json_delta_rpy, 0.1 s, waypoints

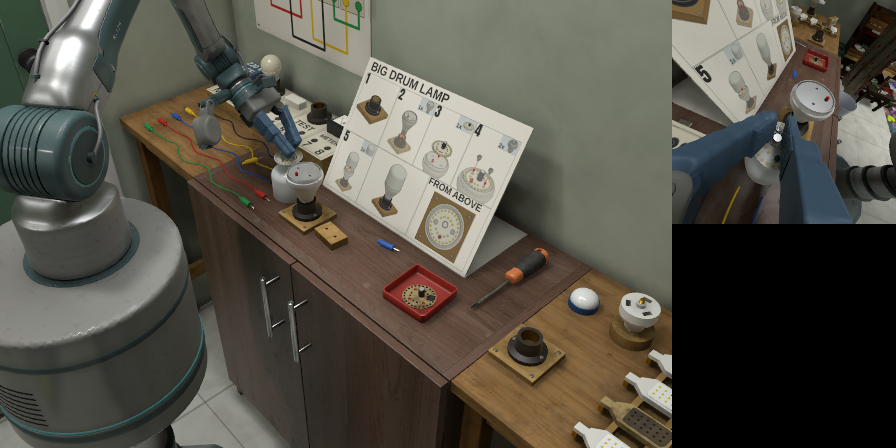R 546 -58 119, -18 -79 -59, -98 22 1, 10. Base. Camera -466 -731 863, 69 39 -62, 46 -88 -4

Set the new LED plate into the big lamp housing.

{"arm": {"position": {"x": -9.5, "y": -11.7, "z": 46.8}, "rotation": {"roll": 0.2, "pitch": 0.0, "yaw": 0.1}, "grip": 0.09}, "base": {"forward": 0.1, "left": 0.0, "turn_left": 0.0}}
